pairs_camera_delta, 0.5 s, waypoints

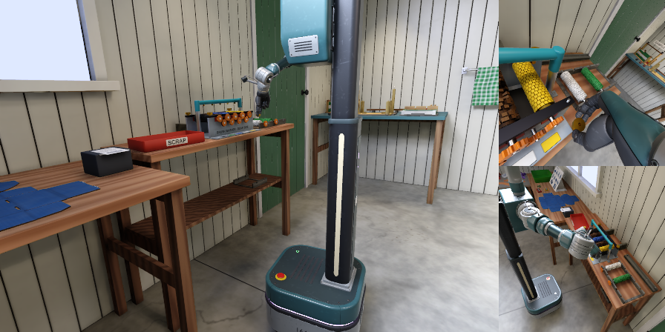R 49 -294 1534, -12 96 26, 12 -25 96, 21, tips 15 29 124, 24 64 125, 6 64 125, -10 42 58, -22 41 53. Base. Camera 1015, -4 -97 -25

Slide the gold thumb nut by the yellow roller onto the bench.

position x=-4 y=+56 z=+18 rotation rx=-0.2 ry=-0.1 rz=-0.1 grip=-14 thumb thumb_x=+1 thumb_y=+4 thumb_z=-1 index index_x=+0 index_y=-3 index_z=-1 middle middle_x=+0 middle_y=-3 middle_z=-1 ring ring_x=+0 ring_y=+0 ring_z=+0 little little_x=+1 little_y=+0 little_z=-1 | base forward=+0 left=+0 turn_left=+0.0
